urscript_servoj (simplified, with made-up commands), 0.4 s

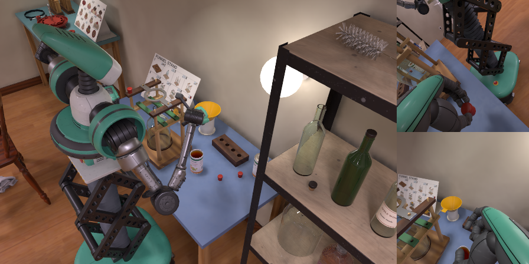R joints 9 35 9 139 67 -89 39, 373 -151 1100, -10 58 -81, 98 17 1, 24, tips 16 20 107, 17 74 108, 6 44 74, -10 40 66, -21 40 60. L joints 55 97 -90 99 129 -66 -120, 238 435 853, -2 0 -100, 20 98 0, 17, tips 15 -30 124, 24 -62 125, 6 -62 126, -10 -42 56, -22 -42 51. Torso joints 326. Base. Camera -300 -1093 2045, 46 60 -66, 80 -60 1
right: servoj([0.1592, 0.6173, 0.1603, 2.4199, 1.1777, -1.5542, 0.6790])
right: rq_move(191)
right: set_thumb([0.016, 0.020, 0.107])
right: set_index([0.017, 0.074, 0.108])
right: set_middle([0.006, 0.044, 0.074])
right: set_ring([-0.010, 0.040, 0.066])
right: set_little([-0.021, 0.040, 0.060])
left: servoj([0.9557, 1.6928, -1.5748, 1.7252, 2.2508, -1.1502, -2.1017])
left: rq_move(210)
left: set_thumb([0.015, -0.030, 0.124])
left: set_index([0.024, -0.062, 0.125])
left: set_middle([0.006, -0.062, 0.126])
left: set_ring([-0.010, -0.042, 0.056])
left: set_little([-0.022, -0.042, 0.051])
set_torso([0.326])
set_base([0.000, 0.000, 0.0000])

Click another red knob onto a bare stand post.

right: set_index([0.016, 0.073, 0.107])
right: set_ring([-0.010, 0.040, 0.067])
left: servoj([1.1410, 1.7489, -1.4767, 1.8732, 2.2165, -1.2755, -1.7678])
left: rq_move(250)
left: set_thumb([0.017, -0.049, 0.118])
left: set_index([0.022, -0.053, 0.122])
left: set_middle([0.006, -0.052, 0.122])
left: set_ring([-0.010, -0.043, 0.056])
